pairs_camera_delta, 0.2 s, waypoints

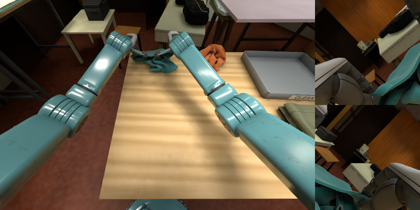R 66 -281 632, 0 12 99, -1 -99 12, 0, tips 16 37 125, 21 50 126, 3 50 127. L -113 -274 643, 2 18 98, -2 98 -18, 0, tips 15 -36 125, 22 -49 125, 2 -48 125. Base. Head 0 55. Camera 1161, 0 -57 -82

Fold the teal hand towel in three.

R: position x=+2 y=-9 z=-21 rotation rx=-3.0 ry=+0.3 rz=+0.4 grip=+1 thumb thumb_x=+4 thumb_y=+36 thumb_z=-18 index index_x=-3 index_y=-23 index_z=-12 middle middle_x=+2 middle_y=-15 middle_z=-9 | L: position x=-1 y=-11 z=-24 rotation rx=-2.0 ry=-0.3 rz=-0.4 thumb thumb_x=+4 thumb_y=-37 thumb_z=-18 index index_x=-4 index_y=+24 index_z=-13 middle middle_x=+3 middle_y=+10 middle_z=-6 | head pan=-0.1 tilt=+0.0
